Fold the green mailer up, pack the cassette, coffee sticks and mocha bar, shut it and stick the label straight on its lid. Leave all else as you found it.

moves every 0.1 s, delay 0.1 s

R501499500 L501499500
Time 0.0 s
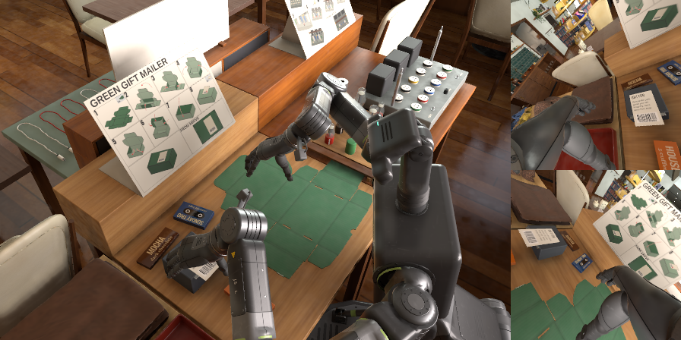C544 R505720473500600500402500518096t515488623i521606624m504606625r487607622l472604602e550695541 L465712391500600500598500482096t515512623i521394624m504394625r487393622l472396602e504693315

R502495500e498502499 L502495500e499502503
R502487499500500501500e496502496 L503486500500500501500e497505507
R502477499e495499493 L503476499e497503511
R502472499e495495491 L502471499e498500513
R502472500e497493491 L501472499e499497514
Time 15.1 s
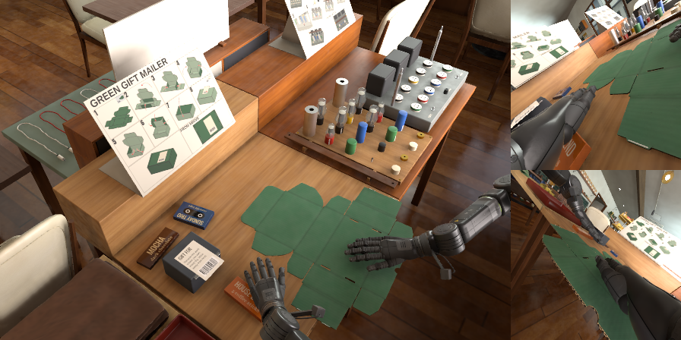C544 R583776432459591501409459504029t556604574i527643597m504654602r482644597l461621588e690740477 L507773407501595533525531408029t556396574i527357597m504347602r483355597l460377585e561727311

hold
hold
L502497501
R502499500
hold
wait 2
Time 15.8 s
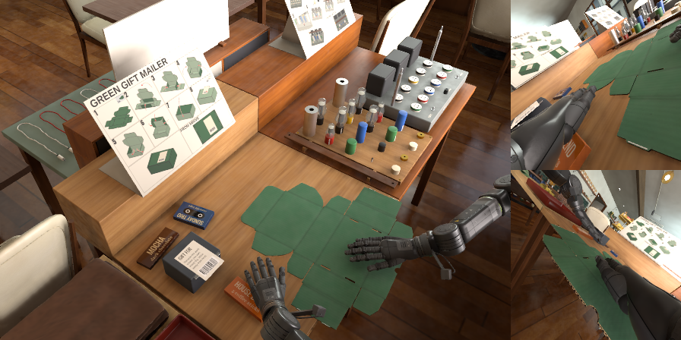C544 R584776432459591501409459504029t556604574i527643597m504654602r482644597l461621587e690740477 L508773407501595533525531408029t556396574i527357597m504347602r483355597l460377585e561727311

R497512501501500504500 L500500500500499499500
R494525501501500508500 L500501499
R495527500502499509500 L500501499
R497517501503499508500
R497508502505500508500t499500500
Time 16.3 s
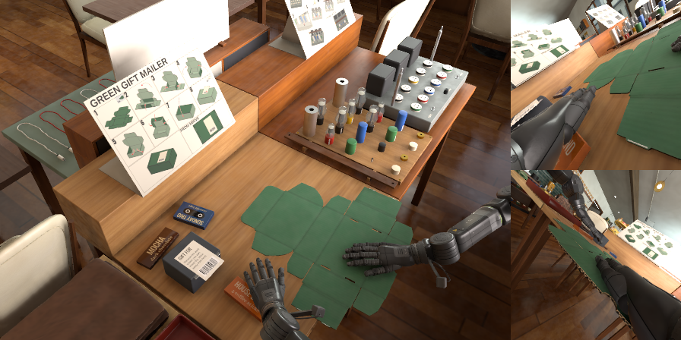C544 R581783432451587503413451502029t556604574i527643597m504654602r482644597l460622587e693746473 L507774407502594533526531409029t556396574i527357597m504347602r483355597l460377585e562727311

R497507502506501510500
R496507503507500511500
R496506503507500510500t501500500 L502499502
R498505503505500506500i499500500r500501500l499501498 L506499513
Rr500499502 L510500525500501500500
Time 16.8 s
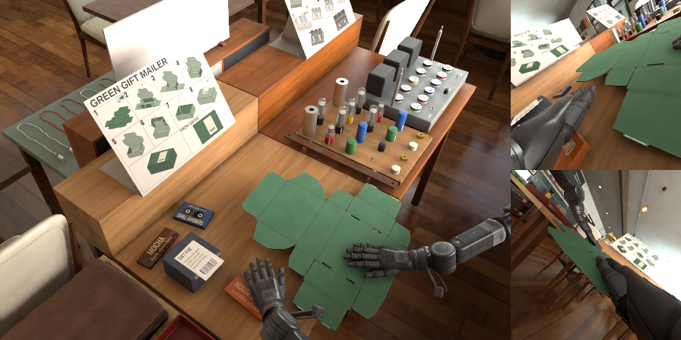C544 R579785434438577511422438497029t555604574i527643597m504654602r482645597l460623586e698753465 L508774407502595533526531409029t556396574i527357597m504347602r483355597l460377585e562727312

Rr500500501 L513500534
R501501501t500500501m501499501l500500498 L512500533
R504499500497501493500l500500497 L509499523500501501500
R507497498495501485500l500501497e483477527
R509495498493501480500i500499501r500500499l500499498
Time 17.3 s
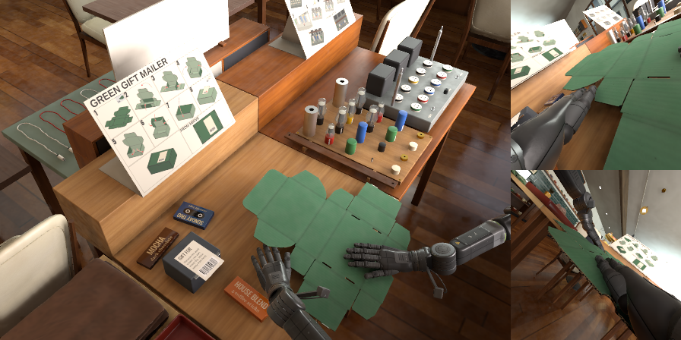C544 R579785433440579510420440498030t556604574i526644596m504654601r483646596l460623585e698754464 L512774420502595532525531408029t556396574i527357597m504347602r483355597l460377585e561728320

R509495498493500478500t501500500l500500499 Li500499499
R509495498493500478500i501498502l500499502
R508496498494501478500m500496505r500497503 L501499501
R506499498496501483500r499498503 L502499507501502501500i500498498
Rt499500500l500499502 L503499513502504501500
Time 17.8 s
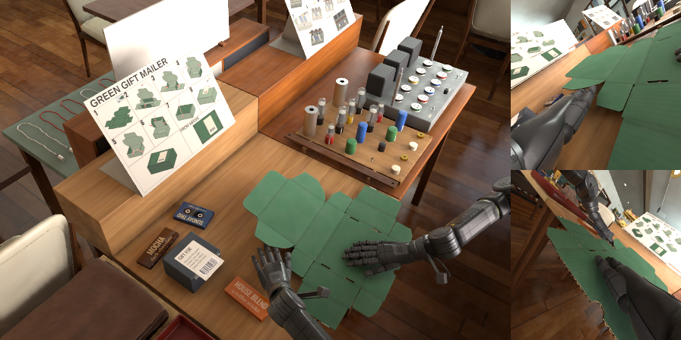C544 R584781432466594503406466503033t557604574i527646594m505657597r483648593l460623584e689742476 L512775420502595532525531408029t556396574i526358598m504347602r483355597l460377585e561728321

Rm500494507r499497504 L504498518503506502500i501498497
Rm501493508r500495506l501499501 L504496518503508502500i503497496
Ri501496505m501492509r501494507l501500500 L501485511502515505500i504496495
Rr501494507l501500500 L499473502502522507500i504498497
Ri501496505m502493508r501494507l500501500 L501462493502526507500i504498497
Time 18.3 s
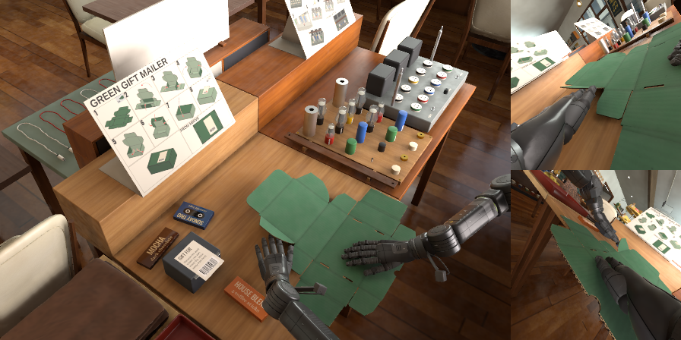C544 R584781432468595502405468504032t556604574i526646594m503656598r482647595l461622586e687740477 L513772427503594535509534407030t556396574i525356596m504347602r483355597l460377585e561729329

Ri501495506m502493508r501494507 L507461486501526505500
R502508499i501495506m502493509r501493508 L511462482500526503500i505498497
Ri501495506m502492509 L513468479499526502500i506499498
Ri501495506m503491510 L515474478499526501500i506499498e491480507
Rm503491510r501493507 L517481478499526500500i505499498e493482507
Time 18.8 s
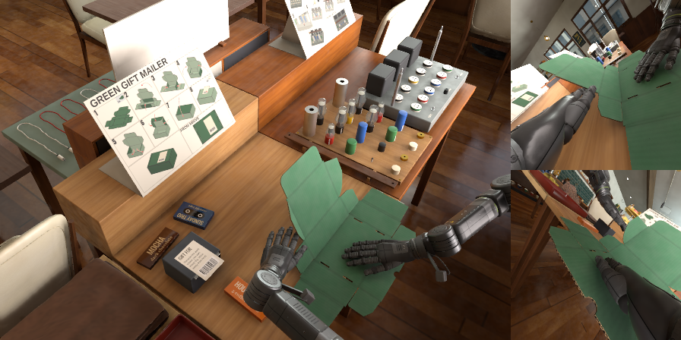C544 R584781432467594503406467503031t556604574i527644596m504655600r482645597l461623586e687740477 L516756419512594532468535412029t556396574i526358598m504347602r483355597l460377585e557720333

Ri500495506m503491510 L522488478498525499500i504497497
L526495480495522497500
Ri500496505m503491510 L530503482488517495500
Ri500496504r501494506 L531510485481512493500
Ri500495505m503491509 L530515490476505493500
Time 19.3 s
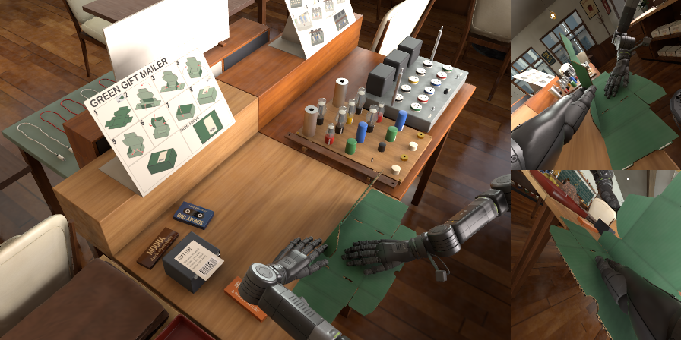C544 R584780432467594502406467503030t556604574i527644597m504654601r482644598l461623586e687740477 L528753409525595517441529425030t556396574i528355595m504347602r483355597l460377585e555715334

Ri500496504m503490509 L525518496475500494500
Rr501494506 L521519500479495497500i500501501
Rr501496505 L515516503485493500500
Rm503491509 L496502505495495501500i498502502
Ri500497502m503492509 L475487507505498501500i498503503
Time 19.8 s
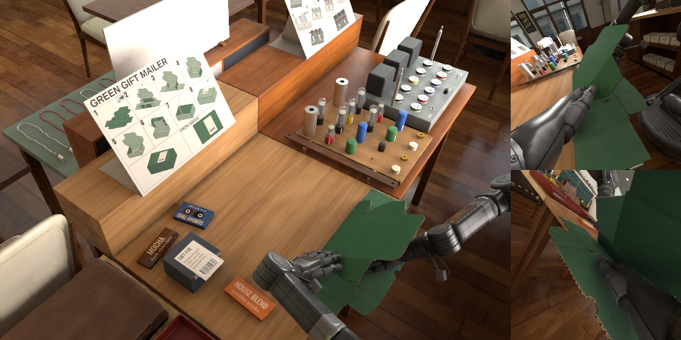C544 R583780432467594502406467503029t556604574i527642598m504653602r482644599l461623586e687740477 L539761407533594487445508417031t556396574i530354593m504347601r483355597l460377585e556717337

Ri500497502r501496504 L460479503513497506500i497503503
Ri500497502 L458478495516495512500i498502502
Ri500498501r501497503 L459483486515489517500i499501502e493496459
Ri500499500 L464489481512483519500i500499500
Ri500500499m503492508 L468500474506480514500i500500501
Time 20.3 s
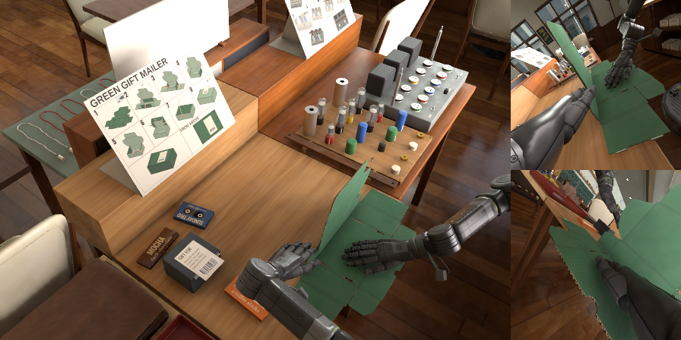C544 R583780432467594502406467503029t556604574i527643598m504653602r483644599l461623586e687740477 L520753406518598509452516414029t555396574i526357597m504347602r483355597l460377585e554712335

Ri500500498r500497503 L472507471501481508500i501500500
Ri500501497 L481508479499488503500i500501500
Ri500502496m503491509r500497503
R503509499499499494500i500501496 Li500499499
Ri501502495
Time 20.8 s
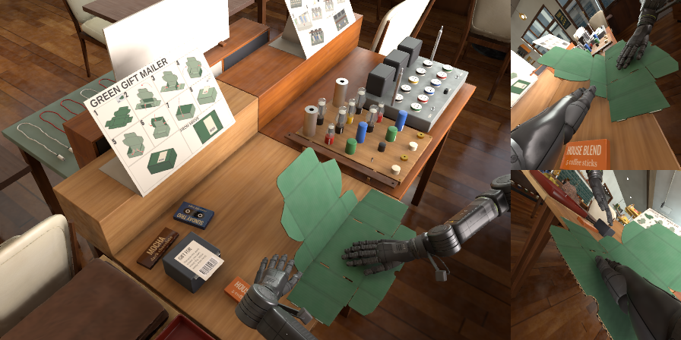C544 R584780432467594502406467504031t556604574i527644596m504654601r482645597l461623586e687740477 L510755397505599513470514406029t555396574i527357597m504347602r483355597l460377585e555714319

Ri501502494m503489510
Ri500500499m503489511r501496505
R502494499499502489500i500501501m503488512 L500507503499500500500
R501470499497505481500i499500503m503489511e465474511 L498521508498500501500
R501452503496506471500i500498503m502489512 L497534512497501501500
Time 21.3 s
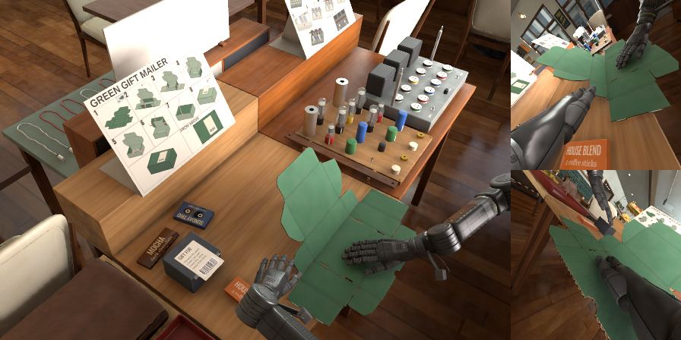C544 R584779432472596502404472505031t556604574i527647592m506653602r483644598l461623586e686740477 L510757398505599513469514406030t555396574i527356596m504347602r483355597l460377585e555714319

R504446510495503465500i499496505m501492508r499500500 L497539514496501502500
R506450517494500461500m498503497r499502497 L499530511
R505454522492497458500m498508492r499503496 L501516506
R501459524491496458500m498509491
R496462525491496459500m499505495
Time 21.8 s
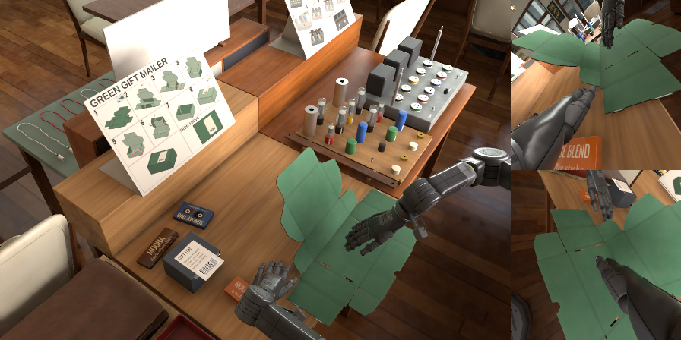C544 R587757439531595494405531508028t556604574i526643597m505650606r482644598l461623586e664719482 L509771403503600509468509406030t555396574i527356596m504347602r483355597l460377585e556718329

R494473522492496465500m499502498
R494488517494497474500
R498504510496498485500 L501498500499500500500
R503513505
R508517502500500498500
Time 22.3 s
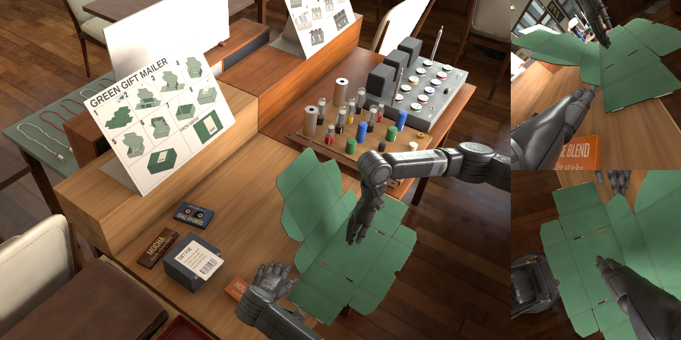C544 R586749447570571488429570498029t556604574i526643597m504653602r482645597l461623586e646707474 L508771402503600508468509406030t555396574i527356596m504347602r483355597l460377585e556718329

R511517501
R511516501
R508515501
hold
Rm498496504
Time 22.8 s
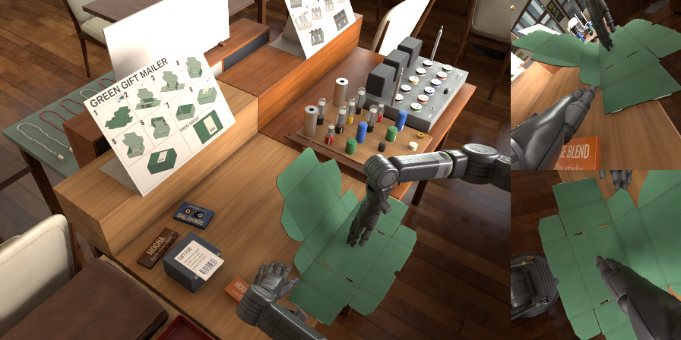C544 R589753447566574489425566499031t556604574i526643597m506656599r482645597l461623586e649710476 L509770402503600508468509405030t555396574i527356596m504347602r483355597l460377585e556718330

Rm497496505 L500500501
Rm497496505 L501500502
Rm496496505 L512501509500501500500
L524500517
L532494513500503500500e501505482
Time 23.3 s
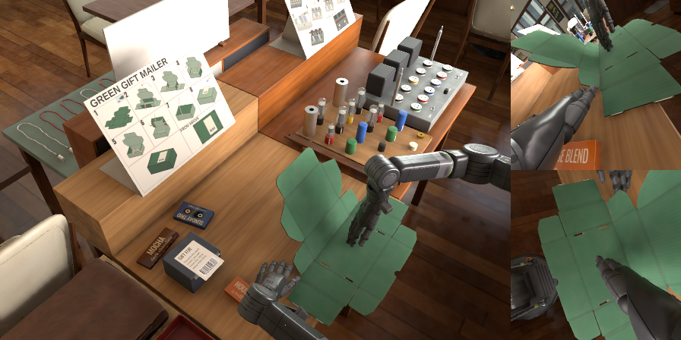C544 R589753447565575489424565499030t556604574i526643597m506655601r482645597l461623586e650710476 L511771404503600508468509406030t555396574i527356596m504347602r483355597l460377585e556718330

Rm496496505 L533485502500504500500e500500473
Rm496495505 L538481492500502500500
Rm496496504 L546483491500496500500i501500500
Rm496495505 L554487498500486499500
Rm496495505 L559490508500478499500
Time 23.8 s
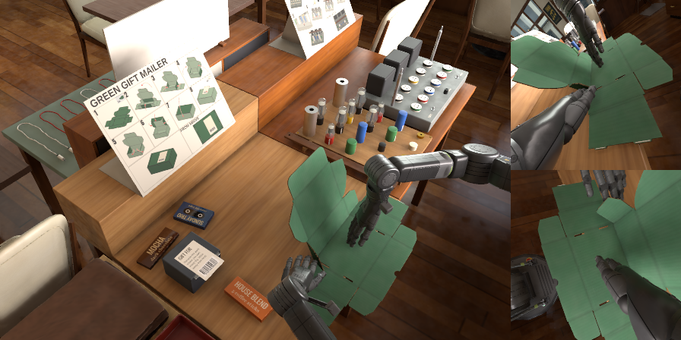C544 R588753447565575489424565499030t556604574i526643597m505654601r482645597l461623586e650710476 L529765404502600507469508405029t555396574i525357597m504347602r483355597l460377585e557720315

Rm496495505 L556497521500472499500
L551503532501469500500m501500500e510523503
Rm496494506 L540508539501468500500e515538523
L529514541501469499500m502500500e517542535
L512511527
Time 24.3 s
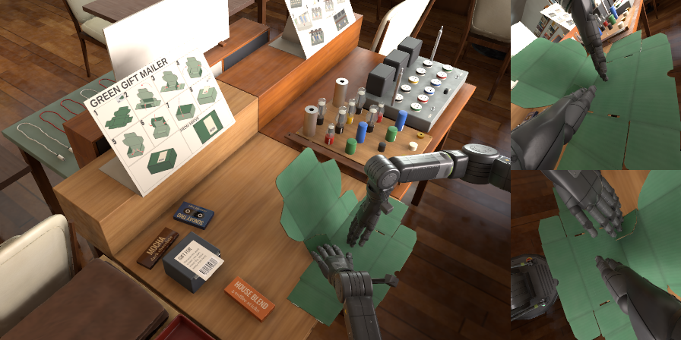C544 R589753447565575489424565498030t556604574i526643597m504655600r482645597l461623586e650710476 L553765416498600508516508402029t555396574i527357597m504348603r483355597l460377585e562727310

Rm496494507 L492501495500505500500
Rm496493507 L474491468499524501500
Rm496493508 L463486457500533500500
L457489461500534499500m499500500
Rm496493508 L449495466500532499500m499499499
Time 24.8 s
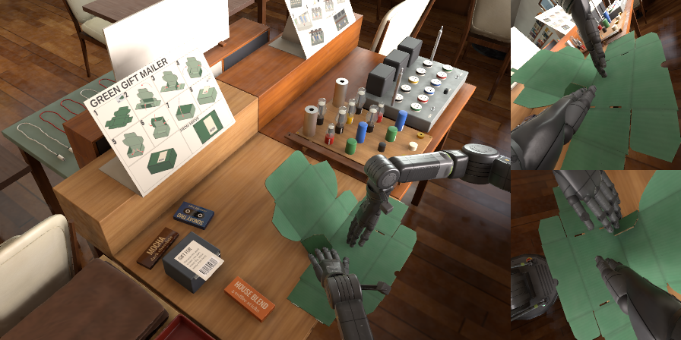C544 R588753447565575489424565498030t556604574i526643597m504654601r482645597l461623586e650710476 L546764409500600508497508400029t555396574i527357597m505347602r483355597l460377585e562726308

L462500466500524499500
Rm496492508 L500500461500509500500
L535499454499496500500
L553498451499490500500
Rm496493507 L555498452499489500500
